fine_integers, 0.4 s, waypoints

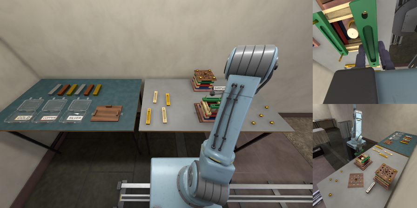R 490 -264 176, 4 -3 -100, -100 1 -4, 27. Base. Camera 19 184 713, 66 0 -75, 0 -100 0
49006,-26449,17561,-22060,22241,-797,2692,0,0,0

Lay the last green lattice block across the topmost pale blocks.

48947,-26433,16048,-22057,22242,-821,1719,4,1,-1
